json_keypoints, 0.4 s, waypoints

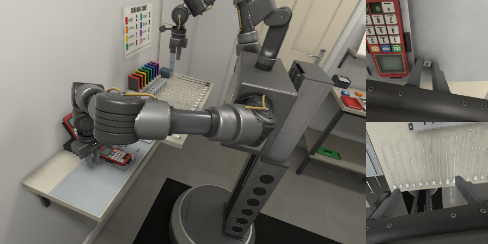R 421 -179 277, 0 0 -100, 0 -100 0, 110. L 577 325 21, 0 0 -100, 35 94 0, 21. Base. Camera 208 790 645, 10 -80 -59, -97 -22 14
{"right": {"points": [421.4, -178.5, 396.5, 421.5, -113.5, 276.6, 421.5, -243.5, 276.5]}, "left": {"points": [576.8, 324.9, 140.9, 583.9, 343.7, 20.8, 569.9, 305.7, 20.9]}, "base": [0.0, 0.0, 0.000]}

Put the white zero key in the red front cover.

{"right": {"points": [421.5, -178.6, 396.5, 421.6, -113.6, 276.5, 421.5, -243.6, 276.5]}, "left": {"points": [577.1, 325.1, 136.1, 584.2, 343.8, 16.1, 570.2, 305.8, 16.1]}, "base": [0.1, 0.0, 0.000]}
